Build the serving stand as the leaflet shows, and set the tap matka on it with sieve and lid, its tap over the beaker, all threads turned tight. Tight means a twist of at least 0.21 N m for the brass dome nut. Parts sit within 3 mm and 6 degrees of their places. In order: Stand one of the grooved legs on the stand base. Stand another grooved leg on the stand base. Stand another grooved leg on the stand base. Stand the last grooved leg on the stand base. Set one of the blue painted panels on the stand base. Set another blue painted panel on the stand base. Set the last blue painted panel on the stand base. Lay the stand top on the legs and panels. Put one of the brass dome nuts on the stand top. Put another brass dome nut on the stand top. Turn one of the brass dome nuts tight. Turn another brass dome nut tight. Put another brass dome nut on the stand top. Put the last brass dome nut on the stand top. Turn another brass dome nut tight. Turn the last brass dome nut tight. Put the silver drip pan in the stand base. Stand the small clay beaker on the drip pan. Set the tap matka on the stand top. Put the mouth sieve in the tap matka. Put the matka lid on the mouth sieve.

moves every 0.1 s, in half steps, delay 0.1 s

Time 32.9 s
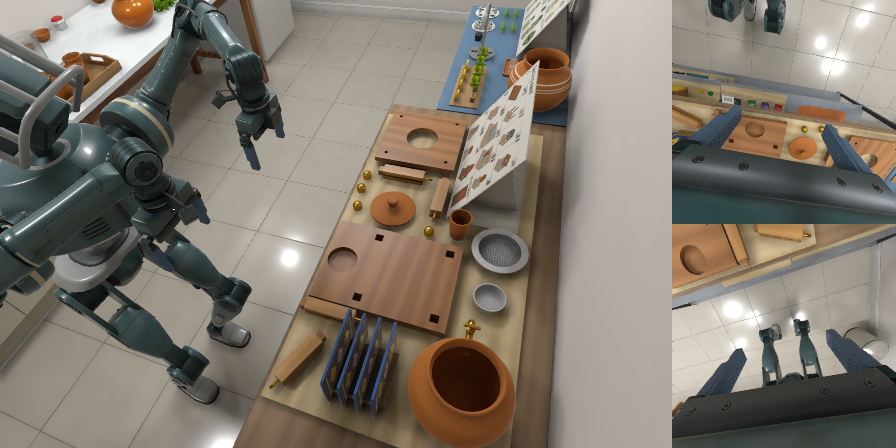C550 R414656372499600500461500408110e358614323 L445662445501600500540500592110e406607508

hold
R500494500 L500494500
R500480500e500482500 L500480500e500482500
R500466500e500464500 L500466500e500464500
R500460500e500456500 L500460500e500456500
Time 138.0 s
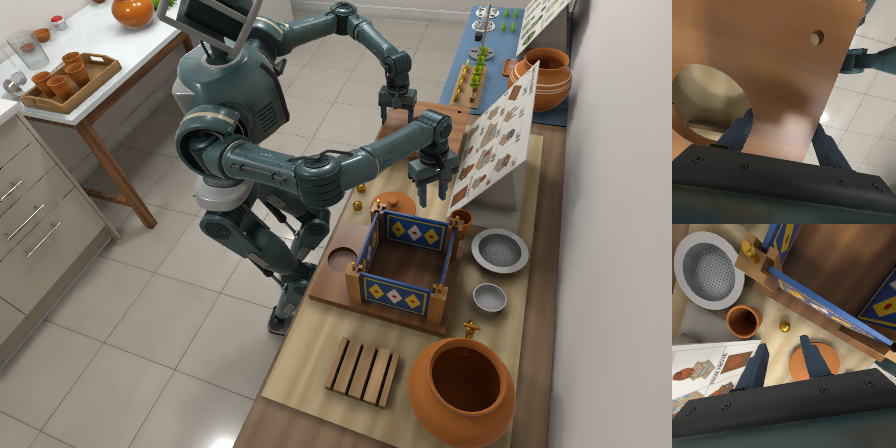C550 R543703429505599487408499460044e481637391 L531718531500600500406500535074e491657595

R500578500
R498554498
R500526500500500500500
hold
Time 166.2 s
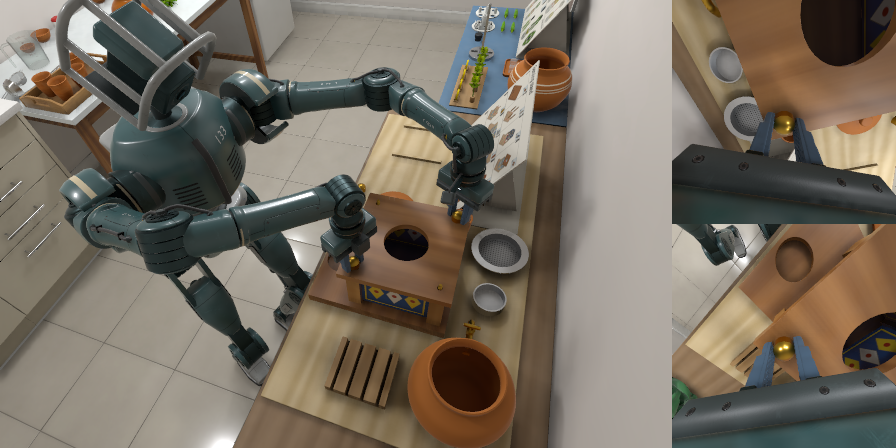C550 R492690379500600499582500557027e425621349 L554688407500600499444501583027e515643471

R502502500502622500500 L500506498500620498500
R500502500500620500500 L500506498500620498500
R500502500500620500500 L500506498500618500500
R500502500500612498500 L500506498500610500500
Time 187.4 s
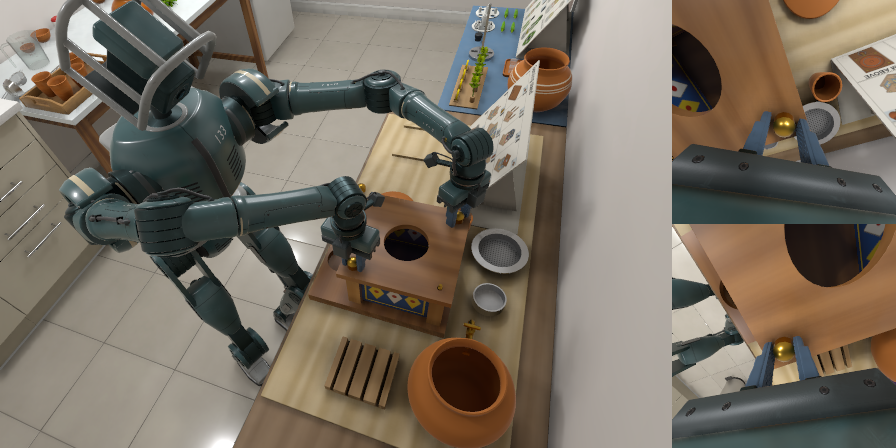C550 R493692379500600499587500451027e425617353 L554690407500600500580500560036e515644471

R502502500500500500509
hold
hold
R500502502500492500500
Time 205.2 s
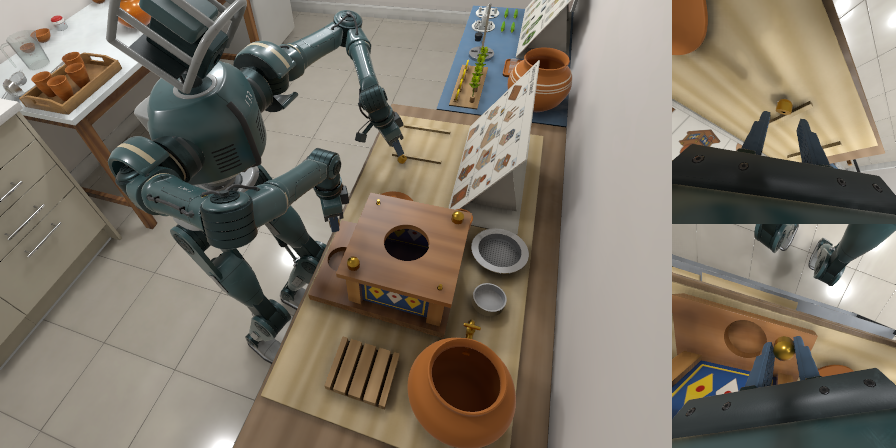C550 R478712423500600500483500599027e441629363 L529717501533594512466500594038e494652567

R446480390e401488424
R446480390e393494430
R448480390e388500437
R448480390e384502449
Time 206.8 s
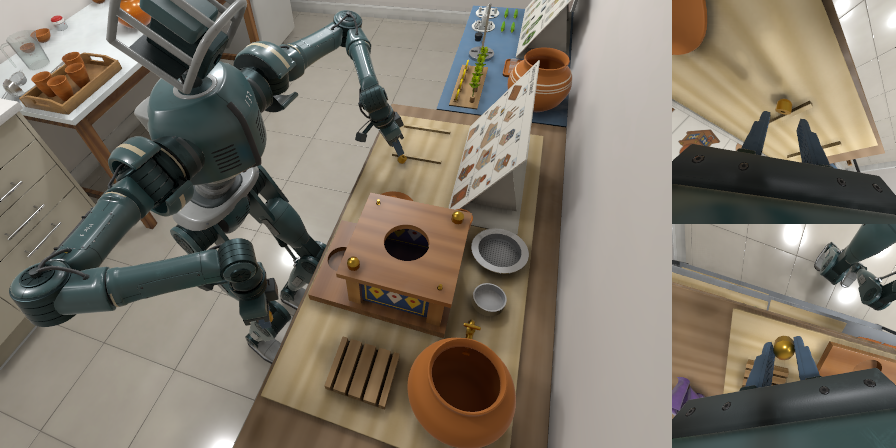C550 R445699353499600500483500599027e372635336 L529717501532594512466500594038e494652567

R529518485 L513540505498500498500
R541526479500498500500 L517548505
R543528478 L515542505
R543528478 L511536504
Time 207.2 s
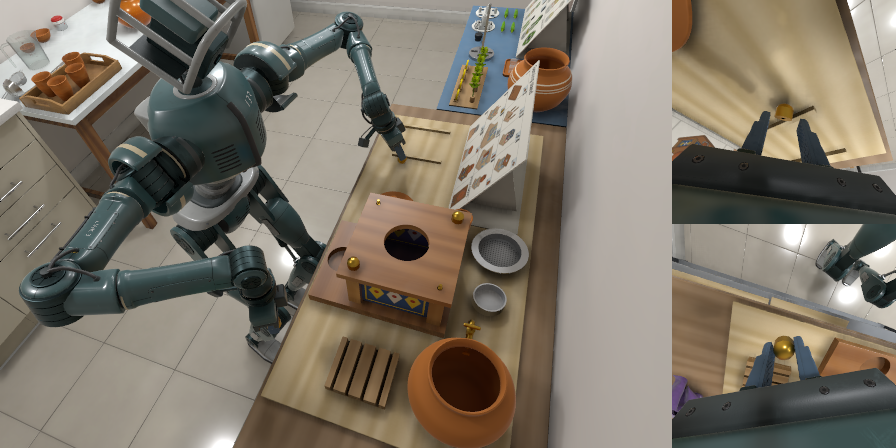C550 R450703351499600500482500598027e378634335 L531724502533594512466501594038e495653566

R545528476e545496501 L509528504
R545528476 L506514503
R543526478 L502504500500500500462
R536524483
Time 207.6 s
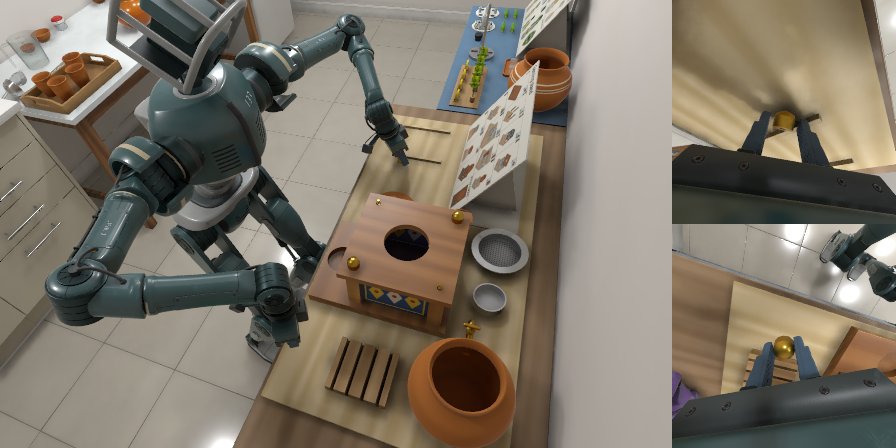C550 R461710345499600500482500598027e390634335 L533729503533594512466501594038e496654565

R531518486
R518510491
L500498500
L500492500
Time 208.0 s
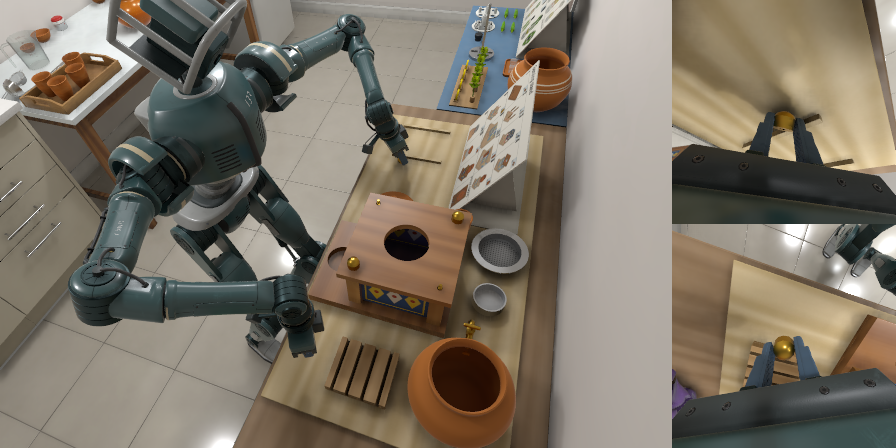C550 R466713342499600500482500598027e395636335 L533730503533594512466501594027e496654565

L500484500500500502500
L498482498494498511500
L495482495488494522500
L491488492479488537500
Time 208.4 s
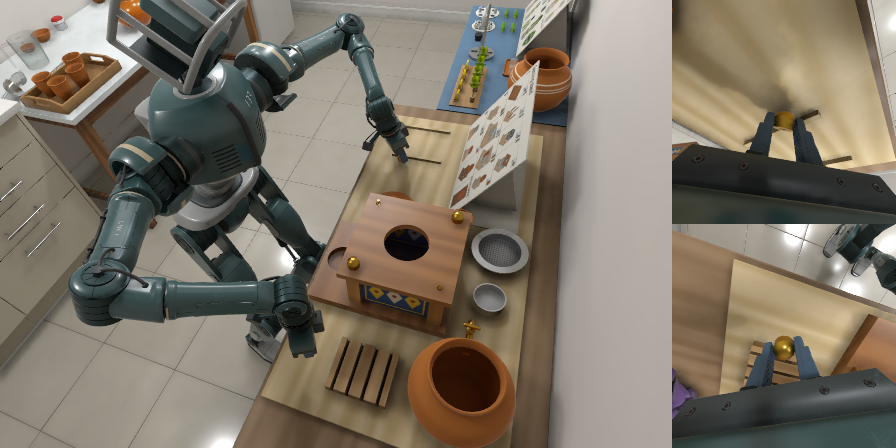C550 R466713342499600500482500598027e395636335 L533727503530595510465501594027e495654566

L490492488472484548500
L488496488469484553500
L487500485469484555500
L485504485468482557500
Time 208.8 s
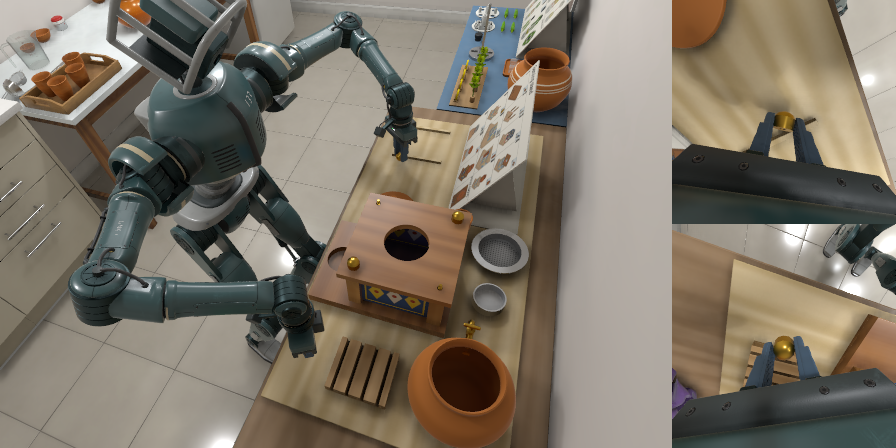C550 R466713342499600500482500598027e394636335 L531725501498600493455505589027e494653567

L487504485468482557500
L487508485469484553500
L489512486473484546500e523512476
L492514490479488535500
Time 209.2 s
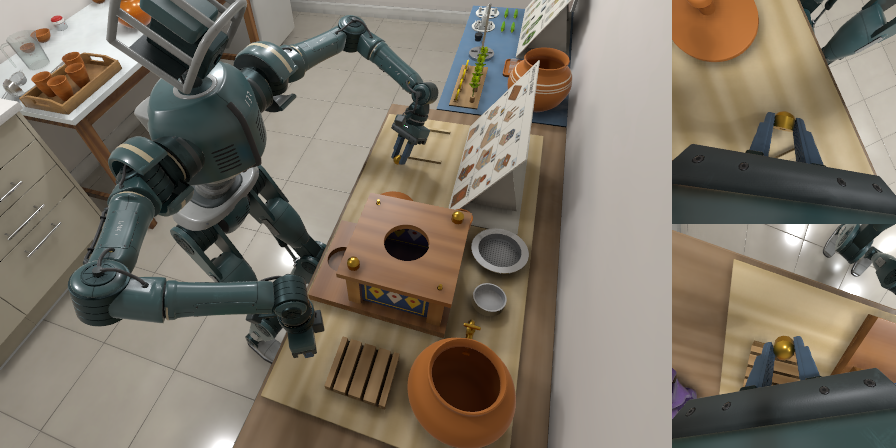C550 R466713342499600500482500598027e394636335 L528726497461586468442504581027e497655563

L495514493485492524500
L494514497493496513500
L498510498
hold
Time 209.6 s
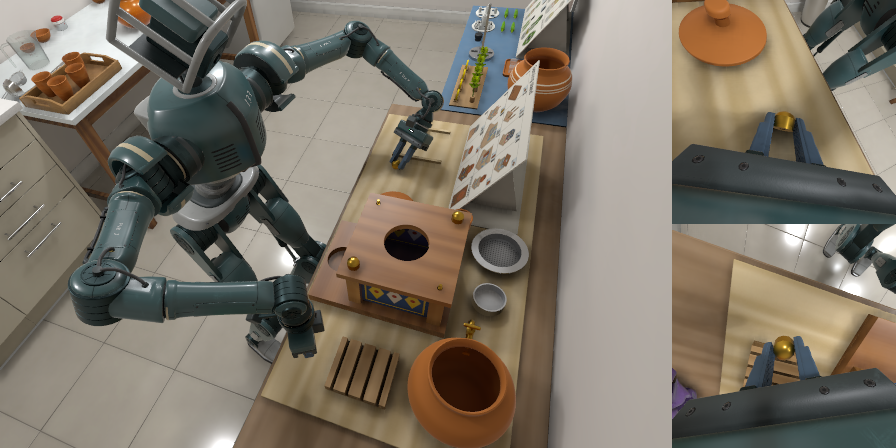C550 R466713342499600500482500598027e395635335 L527730496448573456436501577027e500657560

L500502500500500500513
hold
hold
hold
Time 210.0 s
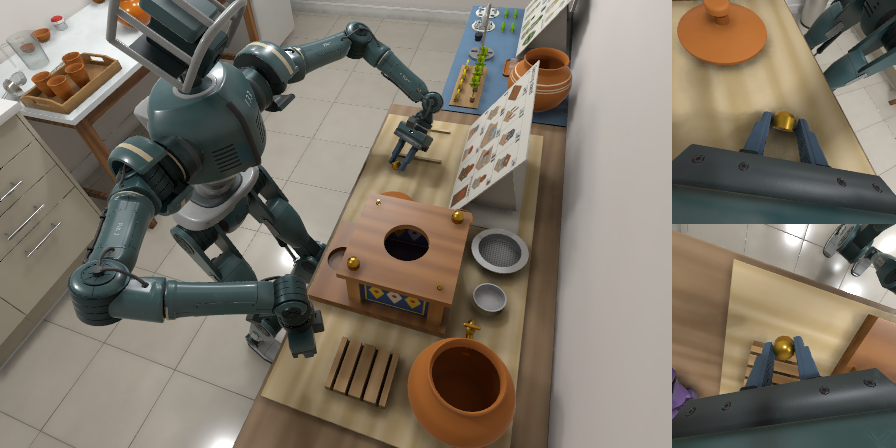C550 R466713342499600500482500598027e395635335 L527730496447573456436501577039e501658560

hold
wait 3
L510482510
L521466518503500494500
L523466519519500473500
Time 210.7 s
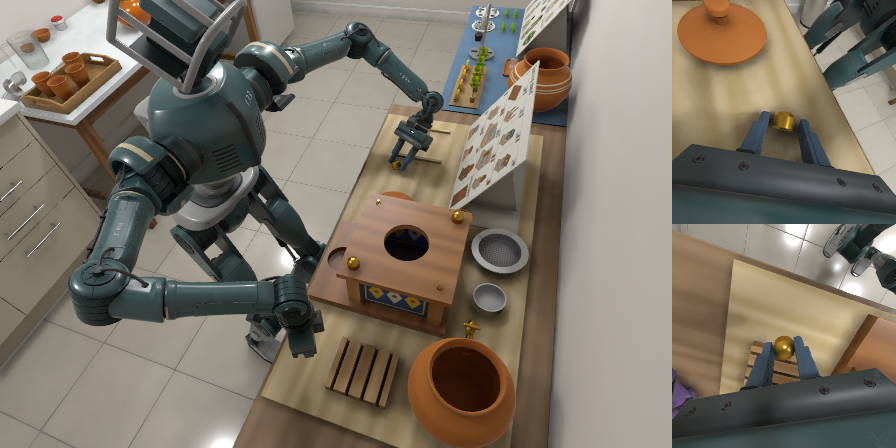C550 R466713342499600500482500598027e395635335 L528729496447573456436501577040e500657560

L516476513536502452500
L505482505546502440500
L496488499550502434504
L494490497551504435500
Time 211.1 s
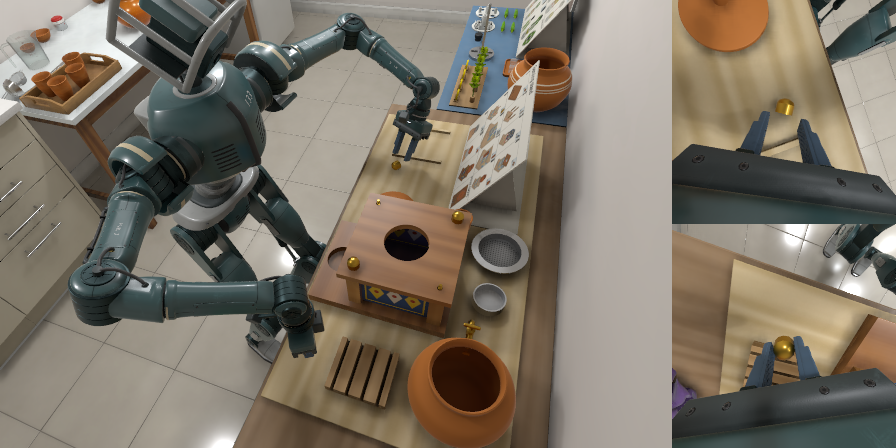C550 R466713342499600500482500598027e395635335 L531723499473593476437502578040e496653565

L497490495551504435500
L497488495551502435500
L495482495550502434500e552506441
L491478492549502436500e562514424
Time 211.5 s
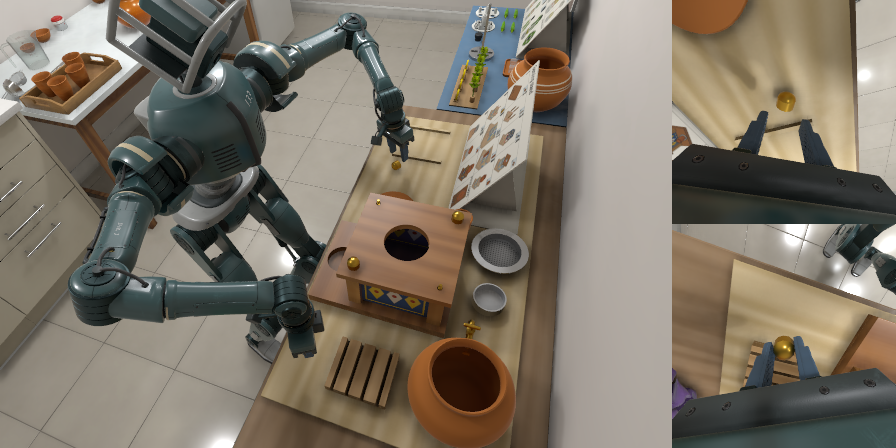C550 R466713342499600500482500598027e395635335 L530721499521597513440502580044e499653562

L492476490544502443500e560522414
L493486493525500466500
hold
hold
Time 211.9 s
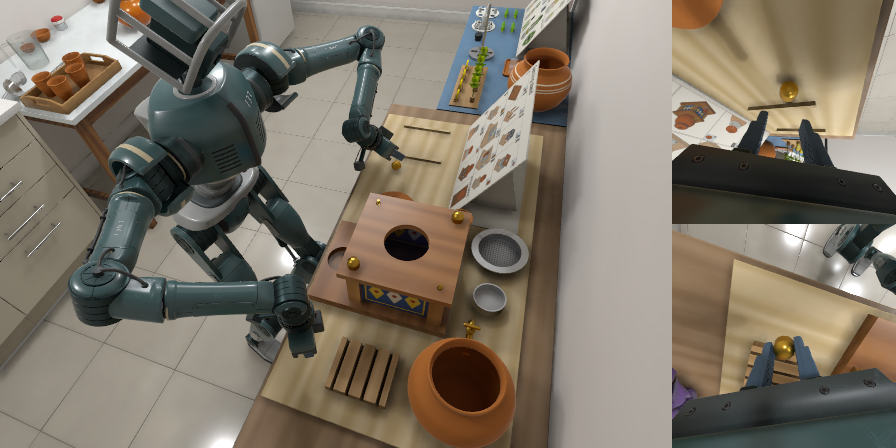C550 R466713342499600500482500598027e394636335 L528716497555574538442501581044e510656547

hold
hold
hold
L500522500502496500500
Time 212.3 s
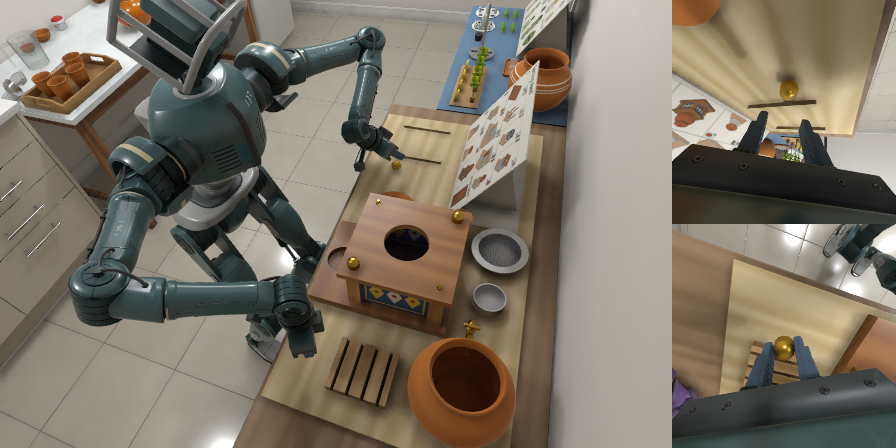C550 R466713342499600500482500598027e395636335 L528716497555574539442501581044e510656547

L500542500502494500500
L502550500
L502546500500496500500
L500540500
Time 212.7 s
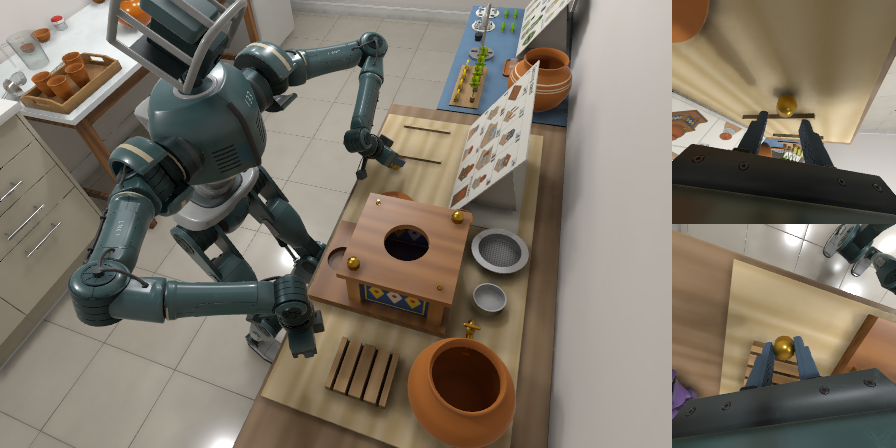C550 R466713342499600500482500598027e395636335 L528726497553574542439500579044e511660544

L500530498
L500516500
L500504500500500500460
L500500500500500500460
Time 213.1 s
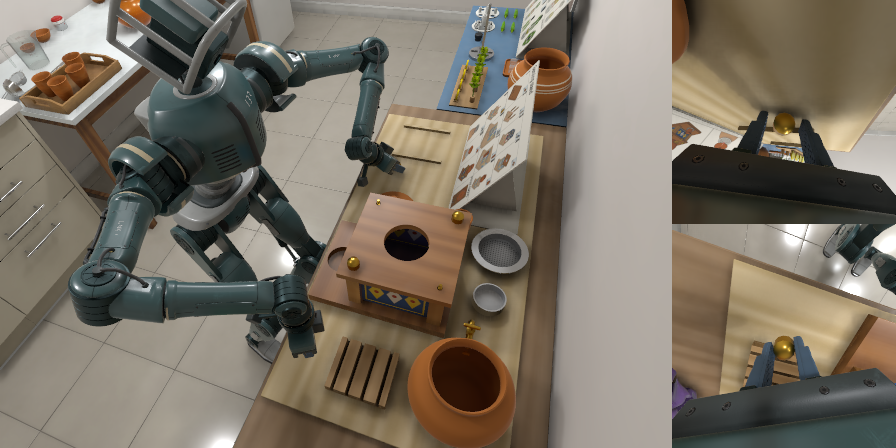C550 R466713342499600500482500598027e395636335 L528730497553574542438500579043e511662543

L500500500498500500461
L500500500
hold
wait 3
R502496498500496500500 L500496500
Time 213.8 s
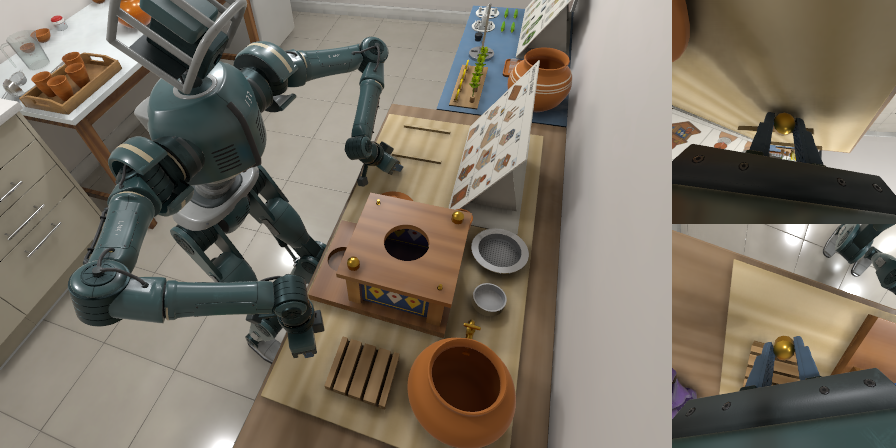C550 R466713342499600500482500598027e395636335 L528730497553574541438500579027e511662543

R515486495500474500500 L500476500
R530472492500450500500 L500452498500500502500
R539464489500430500500 L497426495494502511500
R543462490500418500500e533486510 L494406489488502520500
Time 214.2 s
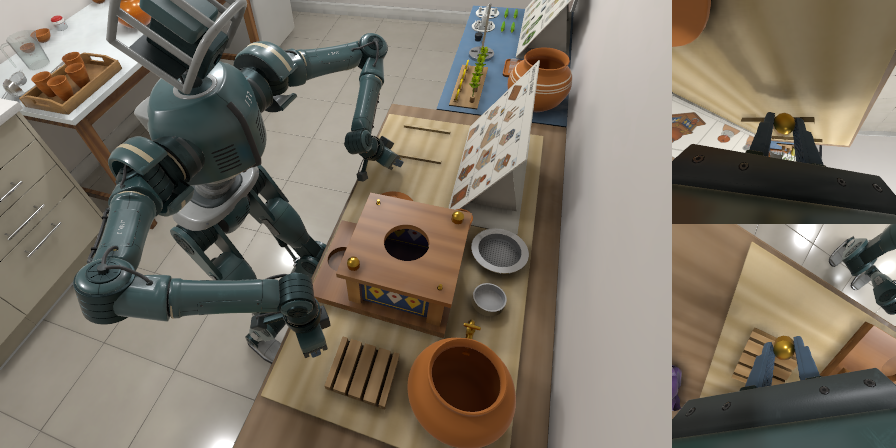C550 R470709341499600500458500591027e397635336 L528723496552575541439500579027e511660544

R541462490498412500500 L490396476482500527500
R541462490498410500500 L485396460479500533500
R539464489500410500500e519500508 L479402439477502536500e509456487
R537466489500410500500e535496511 L475414422476504538500
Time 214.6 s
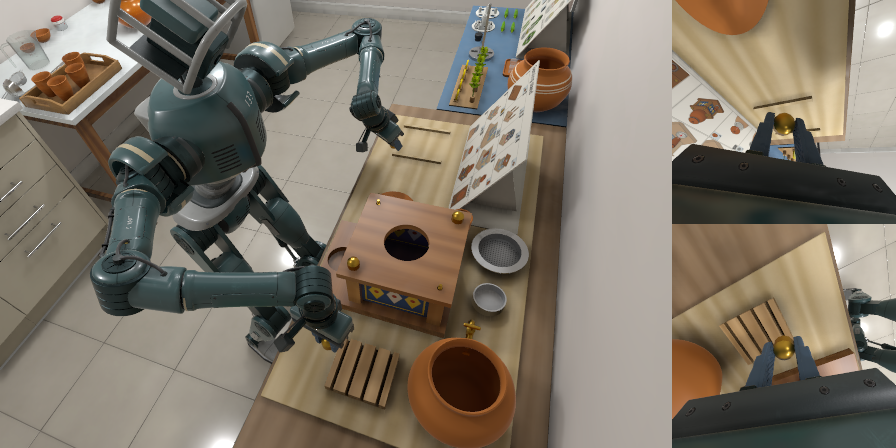C550 R479701339500600499411500546027e404633338 L525701490535589528439498580027e509651550

R537466489500410502500e536492515 L468430404474502540500
R539466489498410500500e536492515 L464448391474502542500
R539464489498412500500 L464464383472502541500
R539464489500410500500 L461476378469502543500
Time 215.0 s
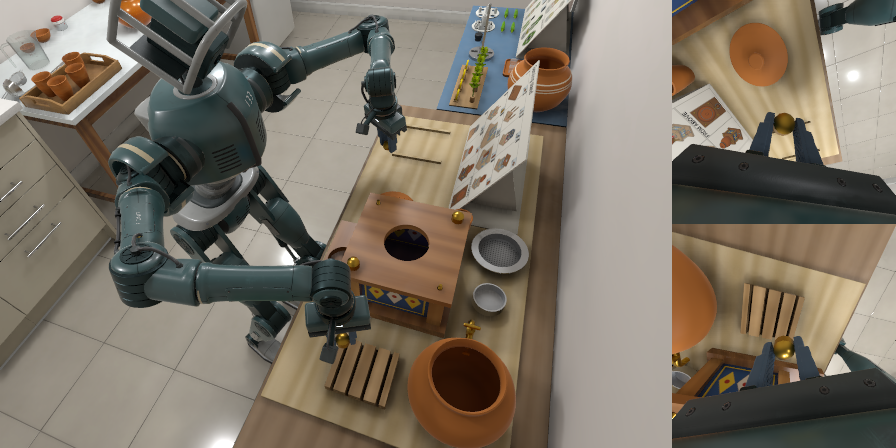C550 R487693336500600499402500481027e411632341 L518687468506599509442496582027e514644540

R541462490500410502500 L459486378469502543500
R543462488500414500500 L461492376470502541500
R539466489498426500500 L461496376470502539500
R532472492498444500500 L461496374470502539500e511528425
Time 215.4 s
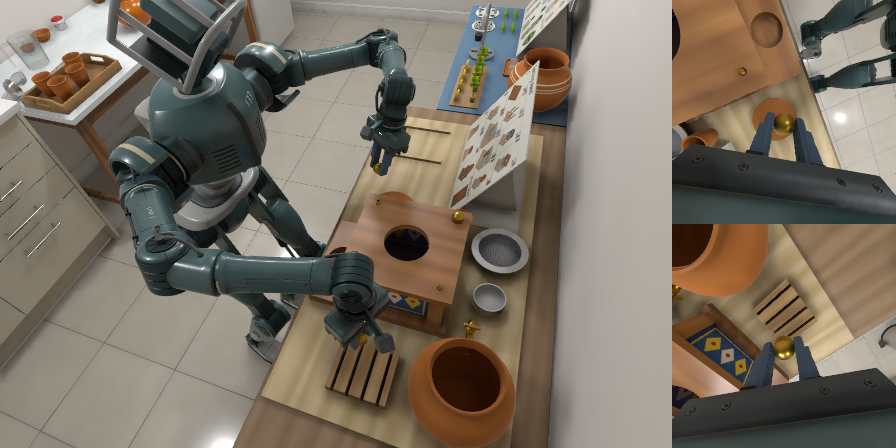C550 R496685334500600500433500426027e421632345 L510683442475596487445497583027e518647524

R519482496500468500500 L463494377472502537500e506530420
R506494499500488500500 L465494379473502535500e501532423
L465496385476500530500
L469496396479500524500
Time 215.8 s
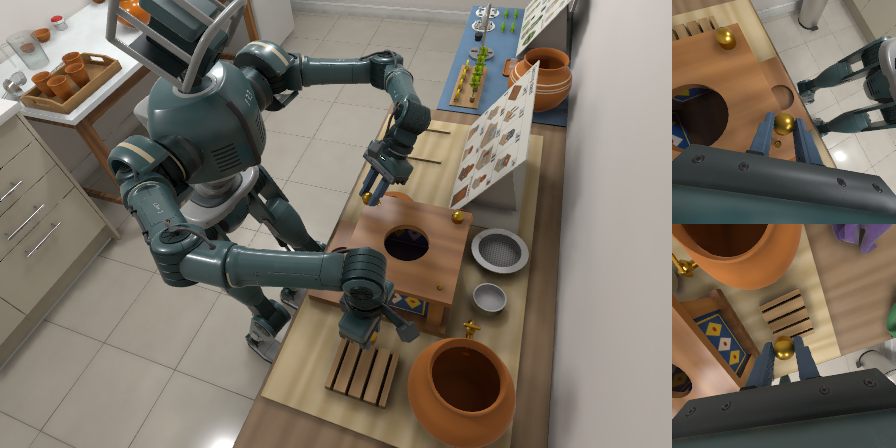C550 R500683333500600500449499414027e426631349 L502682415450581470447499585027e520653507

R500496500 L477494420484500519500
L486500446491498513500
L493502472495498505500
hold
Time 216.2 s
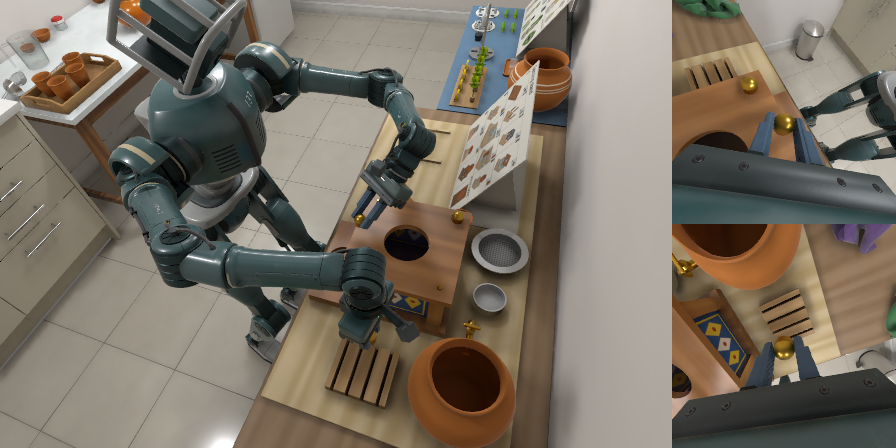C550 R500682333500600499449499414027e426632349 L497681400441571463447501585027e518657494

hold
hold
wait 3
L500502502
hold
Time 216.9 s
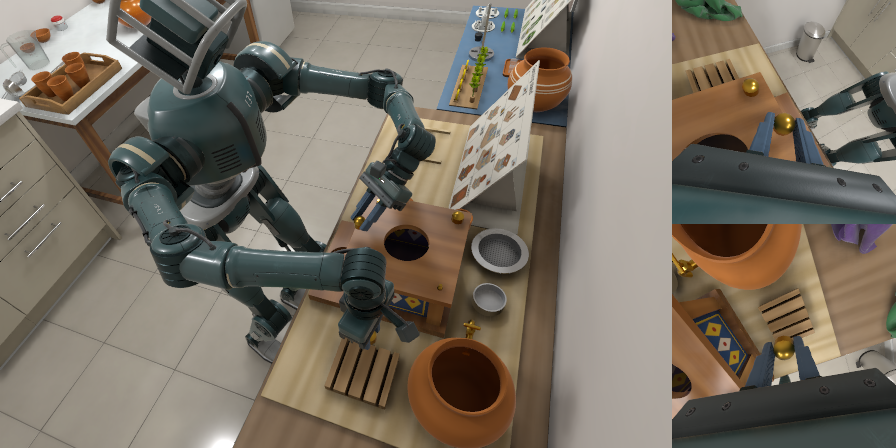C550 R500682333500600499449499414027e426632349 L497681399441571462447501585027e518658493

L500500500
hold
hold
B500499504
B500495515
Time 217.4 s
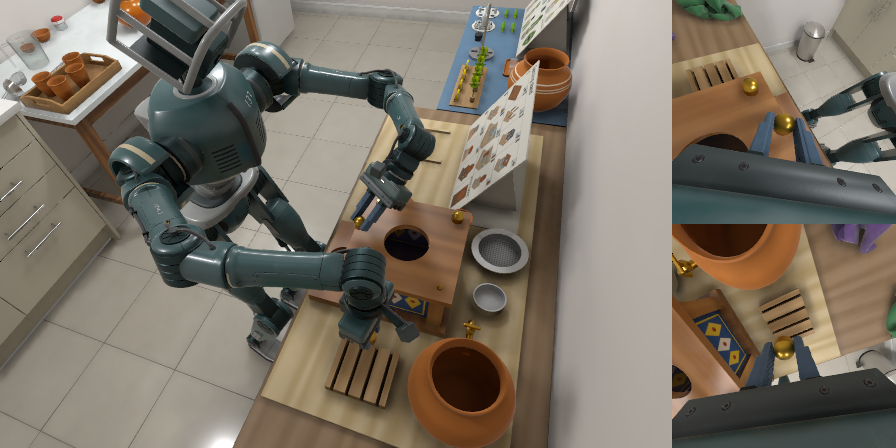C550 R500682333500600499449499414027e426632349 L497681400441571462447501585027e518658493

B500489532
B501483547
B501479559
B501477566
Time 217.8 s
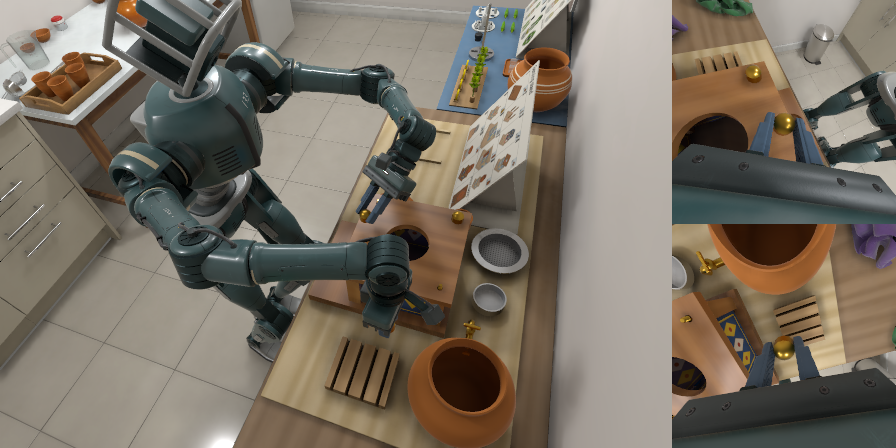C550 R511682340500600499458499409027e434632348 L501681405445571456438501579027e513658499

B501476569
B501477567
B501479561
B501483550
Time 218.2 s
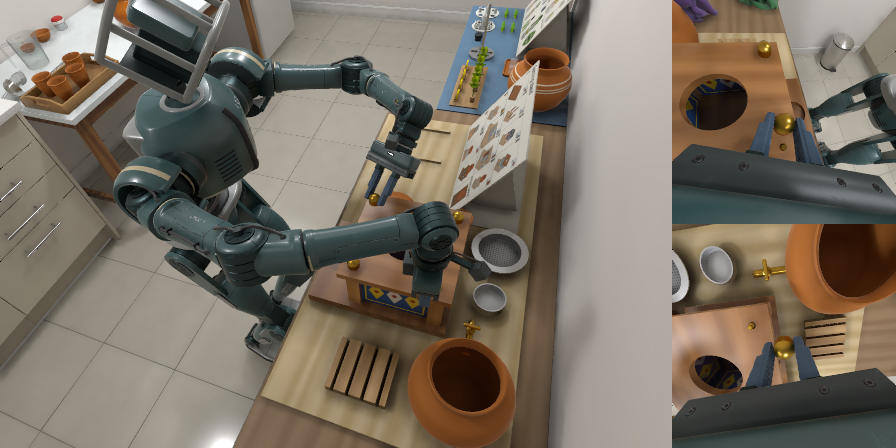C550 R530683355500600499478499403027e453632348 L507681418455571446424501565027e500658512

B501488536
B501494519
hold
hold
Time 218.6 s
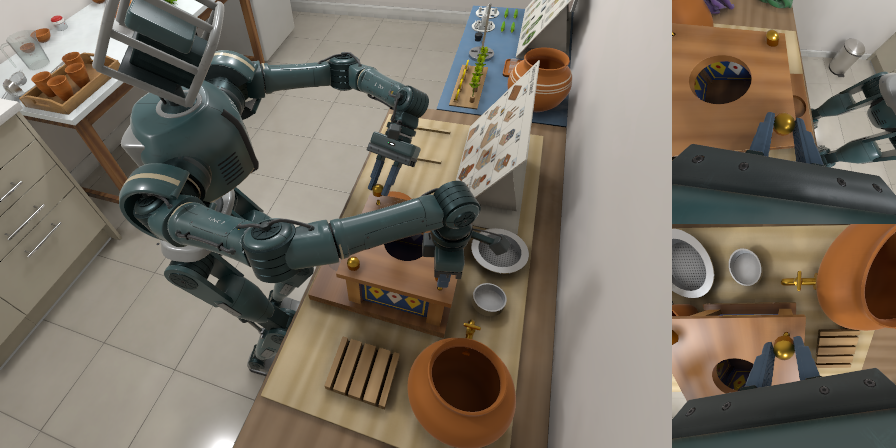C550 R538683364500600499487499401027e464632349 L509681424461571442418501557027e491658518

hold
hold
hold
R498512498500486500500 L501514496
R499524496500474500500 L499526494
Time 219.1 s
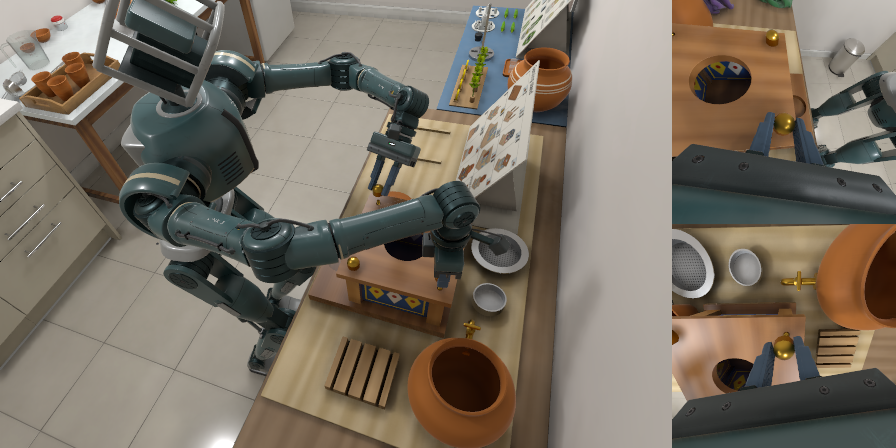C550 R538682363500600499486499401027e464632349 L509681424460571442418501557027e492658518

R499528496500482500500 L499528496500500502500
R498524498 L500524498
R500522500 L500522500
R500520500500508500500 L500520500
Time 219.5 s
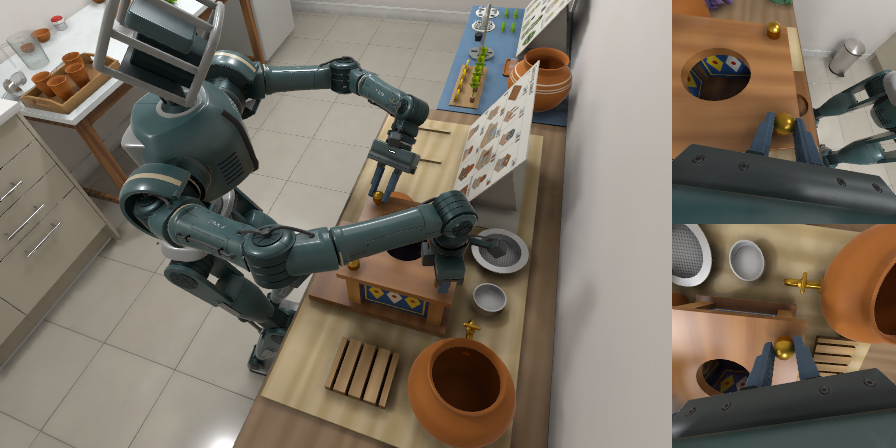C550 R537688363500600499498499400027e463634348 L509687423460571442418501557027e491661517

R500512500500548500500 L500514502
R500506500500592500500
R500506500500614500500
R500506500502620500500
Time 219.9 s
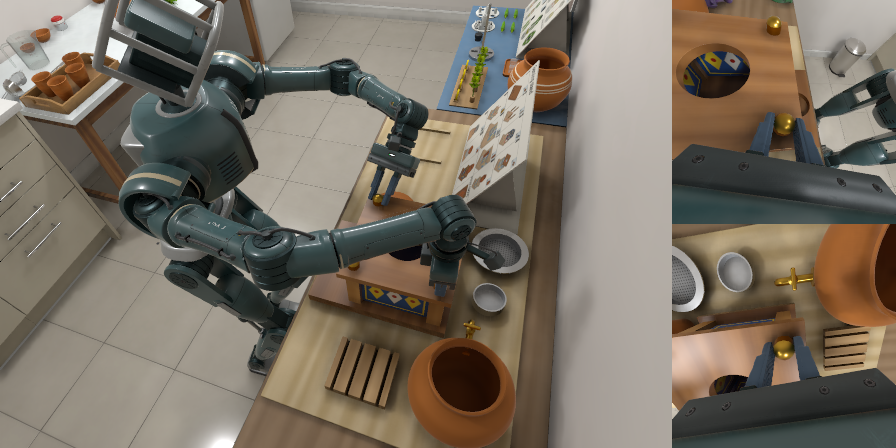C550 R537690363500600499465499406027e464635348 L509688423460571442418501557027e491662517

R500506500502620500500
R500506500502620500500e500492502
R500506500500620500500
R500506500500620500500
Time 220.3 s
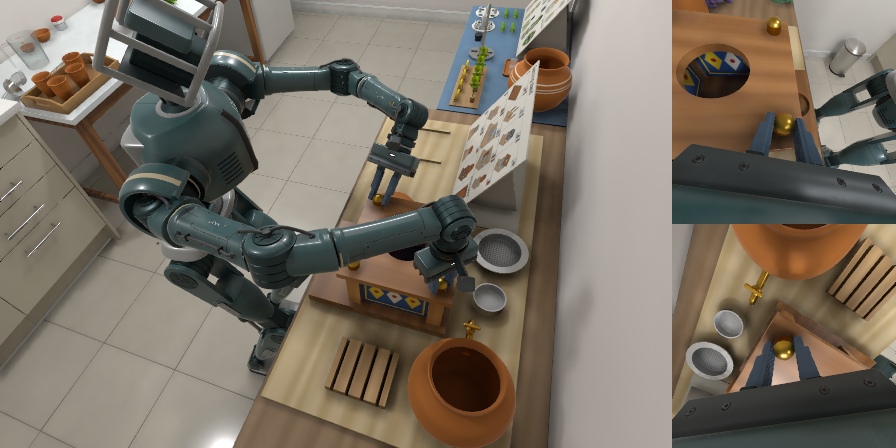C550 R537690362500600499402500478027e463633348 L509688423460570441418501557027e491662517

R500504500502620500500
R500504500502620500500
R500504500500620500500e497488504
R500504502500620500500
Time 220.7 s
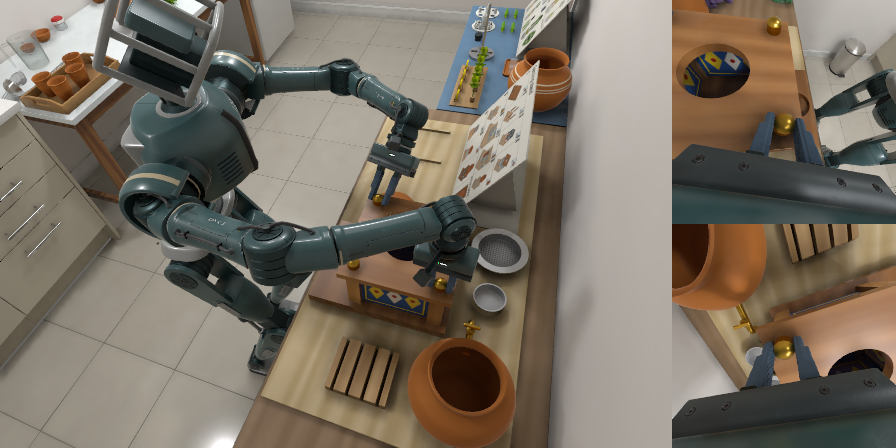C550 R537690362500600499415500553027e463633348 L509688423460570441418501557027e491662517

R500504502500620500500
R500504502500620500500
R500504502500618500500
R500504502500618498500
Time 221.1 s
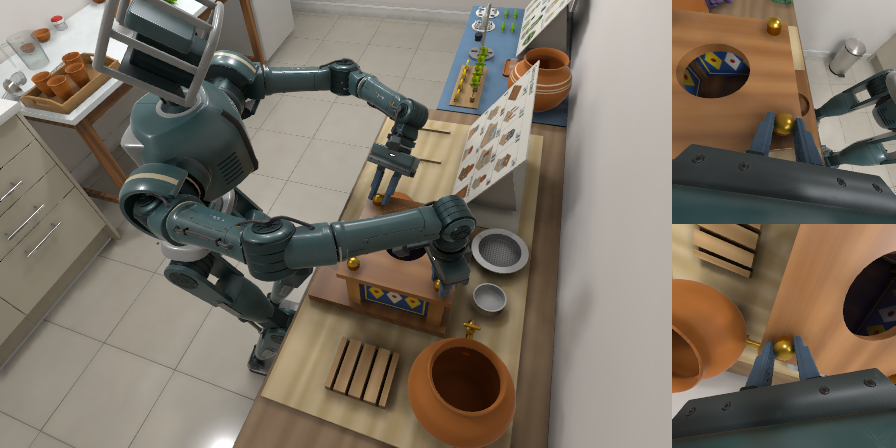C550 R537690363500600499487501599027e463630349 L509688423460570441418501557027e491662517

R500504502500620498500
R500504502502620500500e501488506
R500504502502618500500
R500504502502618500500
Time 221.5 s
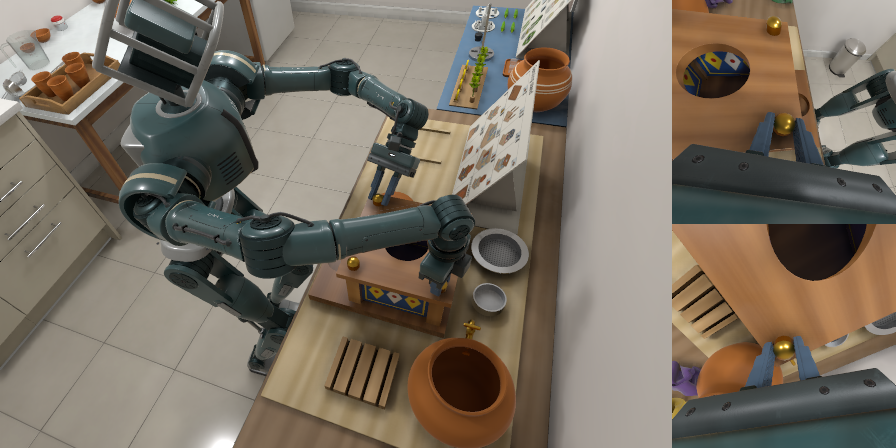C550 R537690363500600499568500573027e463629350 L509688423460570441418501557027e491662517

R500504500502620500500
R502504500502620500500
R502504500502618500500e502502502
R502504500500618500500
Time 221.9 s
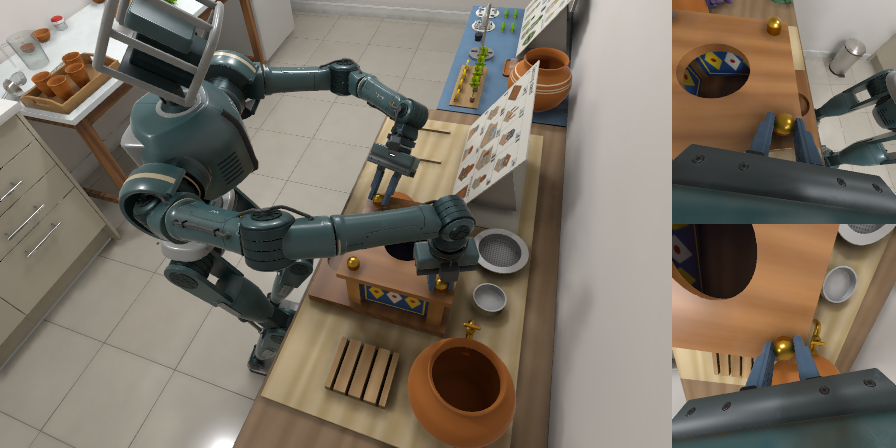C550 R537690363500600499600500494027e463627351 L509688423460570441418501557027e491662517

R500504500500620500500
R500504500500612500500
R500504500500570500500
R500504500500526500500
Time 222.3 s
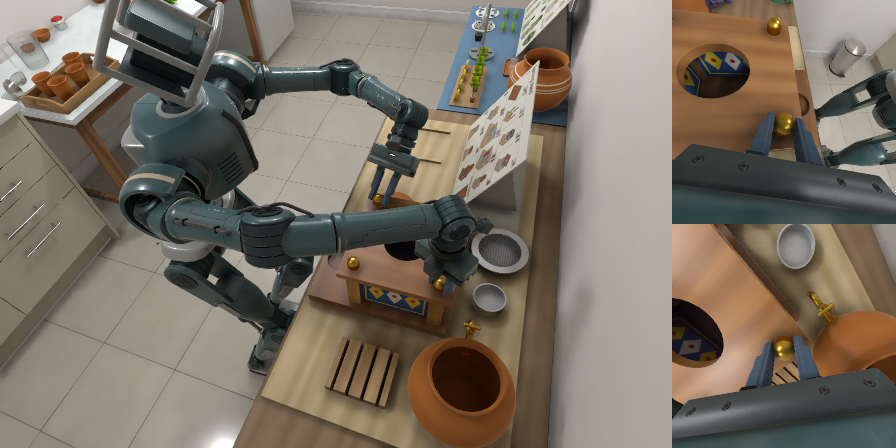C550 R537690363500600499561499420027e463626352 L509688423460570441418501557027e491662517

hold
hold
R500504502500450500510
R500502502500400500509 L500508500502500498511
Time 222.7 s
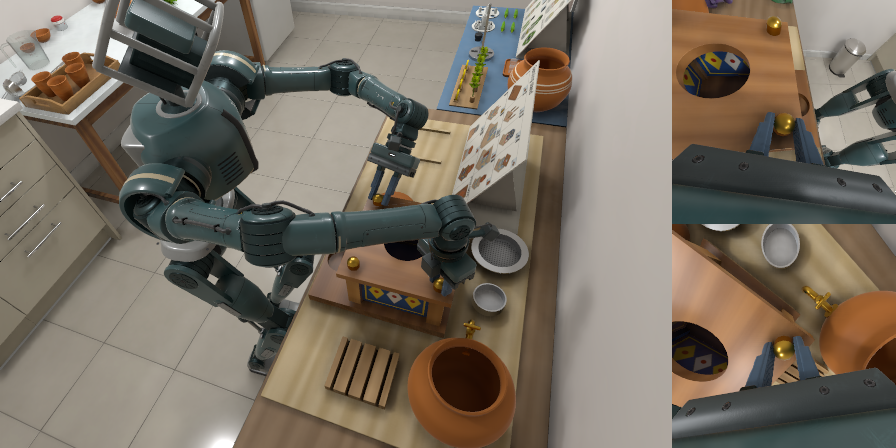C550 R537690363500600499551499414027e463626352 L509688423460570441418501557027e491662517

R500502500500380500500
R502500500500380500500
R500500500498380500500
R500500498498380500500 L498506502502500498500
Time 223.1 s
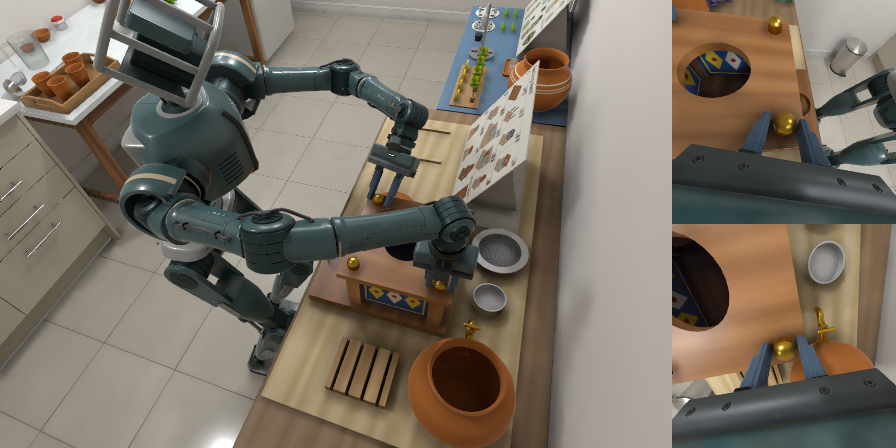C550 R537691363500600500597500477036e463628350 L509689422460571442418501557037e491662517

R500500498500380502500 L500508502514500491500
R500500500500380502500e502504500 L500508502528500481500
R500500500498380500500 L500510502535500476500
R500500500498380500500 L499510504538500475500
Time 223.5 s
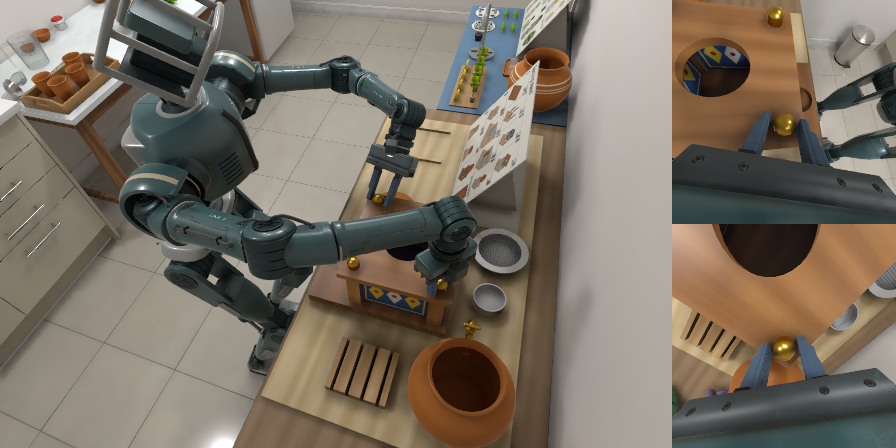C550 R537691363499600499579501561036e463630349 L509689422466579449418501557037e492658516

R500502500500380500500 L501510504538500475500
R502500500500380500500 L501508504535500476500
R502500500500380500500 L503508505535500476500
R500502500500380502500 L503506505536500474500
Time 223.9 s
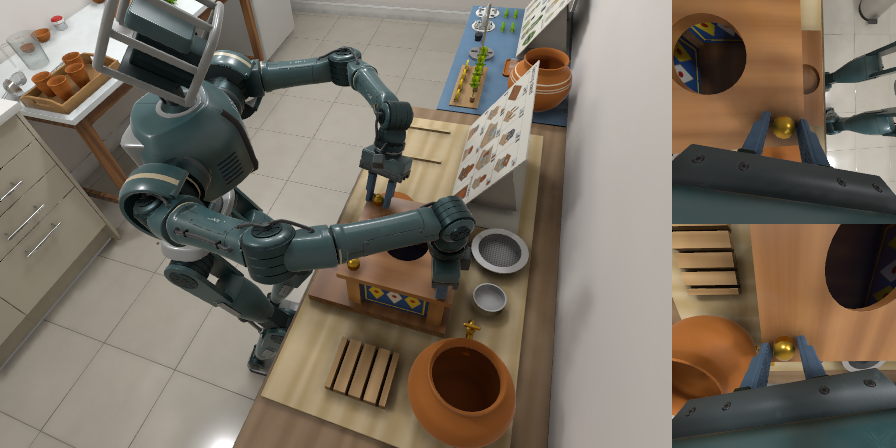C550 R537690363500600499490501600036e463632348 L509690423483595474418501557038e493646506

R500502498498380502500 L503504505536500474500
R502500500500380500500e500500500 L503502505533492478500
R500500500500380500500 L502500502523454488500
R500498500500388500500 L500498500509414498500
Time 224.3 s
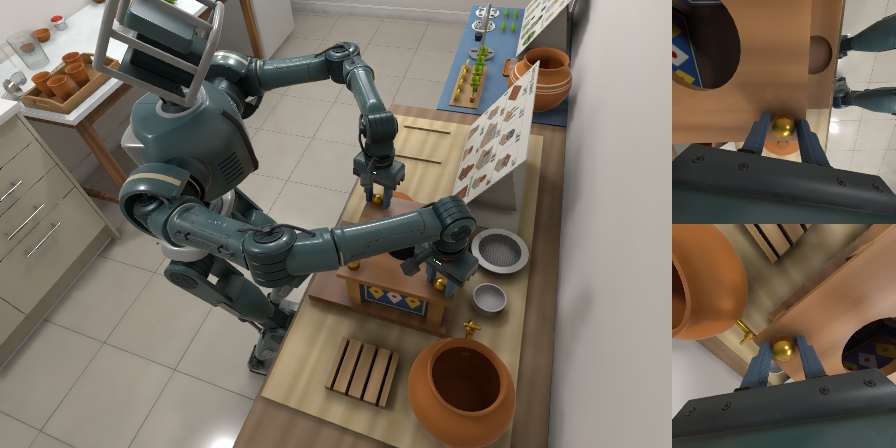C550 R537691363500600499423500564036e463633348 L510690423499600496417501555038e493640499

R500502500500428500500 L500500500500394500500
L500500500498388500500
R500500500500496500500 L500500500500388500500
L500500500500390502500
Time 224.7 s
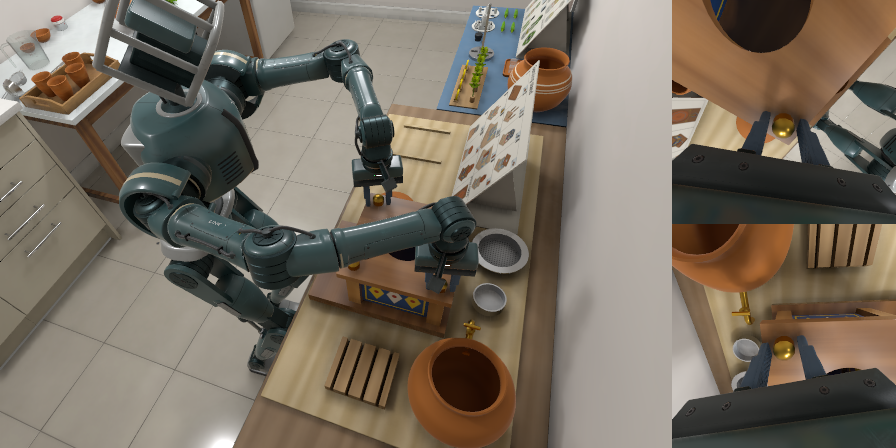C550 R537691363500600500401500515036e463634347 L510690423501600500401501487038e492637497

L500500498500390502500
L500500500500388500500e496482499
L498500500500388500500
L498500500500388500500
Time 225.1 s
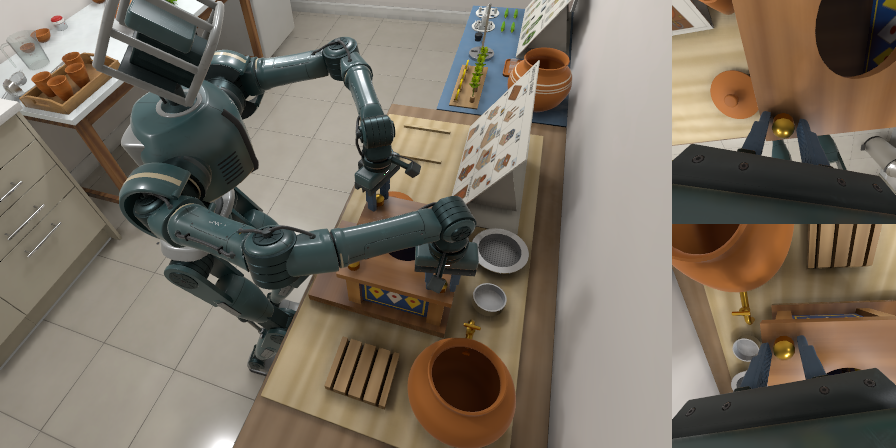C550 R537691363500600499401500515036e463634348 L510690423501600500443501418038e492635497

L500500500500390500500
L500500500500390500500
L500500500500388500500
L500500500500388500500
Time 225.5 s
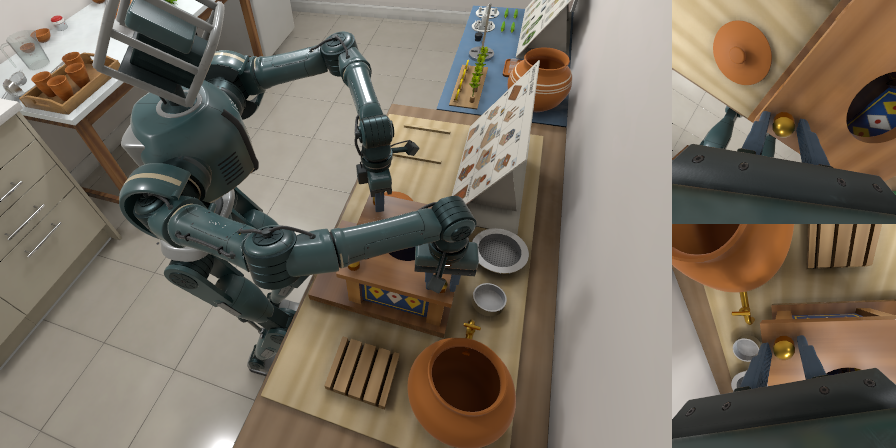C550 R537690363500600500401500515036e463634348 L509690423501600500521500402038e491632496

L500500500498388500500
R500500500500508500464 L500500500498406500462
R500500500500550500500 L502500500500486502500
R500500500500594500500 L500500500500570500500
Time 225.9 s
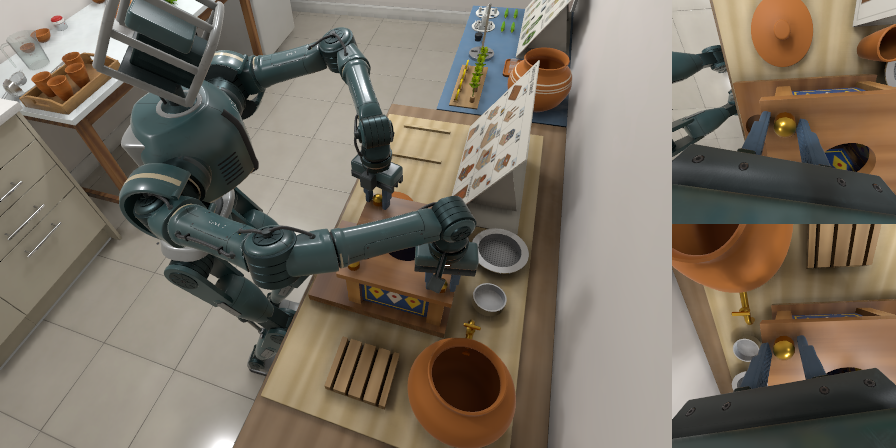C550 R537690363500600500402500517036e463634348 L510690423502600500584498446037e491630496

R500500500500614500500 L500502500500612500500
R500500500500620500500 L500502500500620500500
R500500500500622500500e497490504 L500502500500620498500
R500500500500620500500 L500502500500622498500
